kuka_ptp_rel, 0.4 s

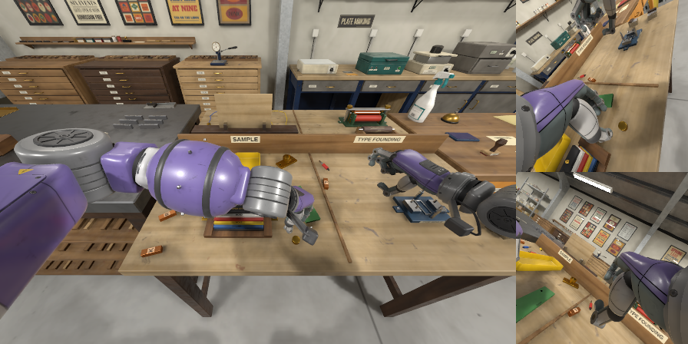R joints -16 77 26 121 72 -10 3, 486 -306 1053, 56 26 -79, 72 33 61, 28, tips 16 17 107, 16 76 108, 6 43 74, -10 40 66. L joints 105 20 -98 119 45 -66 67, 397 -98 968, 0 0 -100, -74 68 -1, 36, tips 15 -21 124, 24 -72 125, 6 -72 125, -11 -40 66. Torso joints 469. Base. Head 0 42. Camera 152 0 1364, 74 0 -67, 0 -100 0

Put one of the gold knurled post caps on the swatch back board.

R: PTP_REL {A1 0.22, A2 0.02, A3 -0.46, A4 -0.06, A5 -0.32, A6 0.10, A7 0.23}
R: GRIP(28.1)
L: PTP_REL {A1 -4.09, A2 -5.31, A3 -2.39, A4 -2.41, A5 -6.96, A6 -7.69, A7 12.84}
L: GRIP(36.4)
